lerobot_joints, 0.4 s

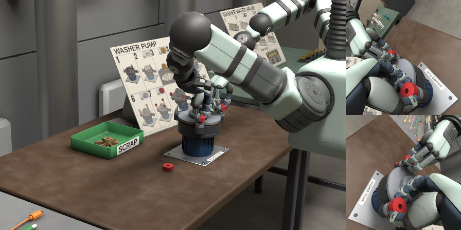R joints 141 36 48 127 23 -16 -66, 391 -53 137, -1 -1 -100, 29 96 -1, 21, tips 13 22 104, 20 55 105, 5 57 105, -8 34 51. L joints 136 40 50 121 24 -30 -86, 391 73 137, -1 0 -100, -1 100 0, 21, tips 14 -23 104, 20 -56 105, 5 -58 105, -9 -34 50. Torso joints 658. Base. Camera -330 1405 643, 49 -81 -32, -85 -53 3
{"right_j1.pos": 140.7, "right_j2.pos": 36.2, "right_j3.pos": 47.9, "right_j4.pos": 126.8, "right_j5.pos": 22.7, "right_j6.pos": -16.1, "right_j7.pos": -66.3, "right_grip.pos": 26, "right_thumb_x.pos": 12.9, "right_thumb_y.pos": 22.2, "right_thumb_z.pos": 104.3, "right_index_x.pos": 20.4, "right_index_y.pos": 54.6, "right_index_z.pos": 105.5, "right_middle_x.pos": 5.2, "right_middle_y.pos": 57.3, "right_middle_z.pos": 105.5, "right_ring_x.pos": -8.2, "right_ring_y.pos": 34.0, "right_ring_z.pos": 50.8, "left_j1.pos": 136.5, "left_j2.pos": 40.3, "left_j3.pos": 49.6, "left_j4.pos": 121.1, "left_j5.pos": 24.5, "left_j6.pos": -29.8, "left_j7.pos": -85.7, "left_grip.pos": 26, "left_thumb_x.pos": 14.0, "left_thumb_y.pos": -23.0, "left_thumb_z.pos": 104.2, "left_index_x.pos": 19.7, "left_index_y.pos": -55.9, "left_index_z.pos": 105.4, "left_middle_x.pos": 5.0, "left_middle_y.pos": -57.5, "left_middle_z.pos": 105.4, "left_ring_x.pos": -8.8, "left_ring_y.pos": -33.8, "left_ring_z.pos": 50.0, "t1.pos": 657.7, "forward.pos": 0.0, "left.pos": 0.0, "turn_left.pos": 0.0}

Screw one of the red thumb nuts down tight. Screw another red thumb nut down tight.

{"right_j1.pos": 148.7, "right_j2.pos": 22.0, "right_j3.pos": 53.6, "right_j4.pos": 138.1, "right_j5.pos": 42.0, "right_j6.pos": 7.3, "right_j7.pos": -3.8, "right_grip.pos": 8, "right_thumb_x.pos": 13.8, "right_thumb_y.pos": 34.2, "right_thumb_z.pos": 101.3, "right_index_x.pos": 19.0, "right_index_y.pos": 46.6, "right_index_z.pos": 103.3, "right_middle_x.pos": 5.3, "right_middle_y.pos": 49.6, "right_middle_z.pos": 102.5, "right_ring_x.pos": -8.2, "right_ring_y.pos": 35.0, "right_ring_z.pos": 47.6, "left_j1.pos": 134.2, "left_j2.pos": 22.2, "left_j3.pos": 43.1, "left_j4.pos": 101.9, "left_j5.pos": 19.3, "left_j6.pos": -64.7, "left_j7.pos": -126.6, "left_grip.pos": 8, "left_thumb_x.pos": 12.0, "left_thumb_y.pos": -34.0, "left_thumb_z.pos": 101.1, "left_index_x.pos": 18.9, "left_index_y.pos": -50.8, "left_index_z.pos": 103.3, "left_middle_x.pos": 5.0, "left_middle_y.pos": -49.7, "left_middle_z.pos": 102.4, "left_ring_x.pos": -8.8, "left_ring_y.pos": -34.8, "left_ring_z.pos": 48.6, "t1.pos": 657.4, "forward.pos": -0.1, "left.pos": 0.0, "turn_left.pos": 0.0}
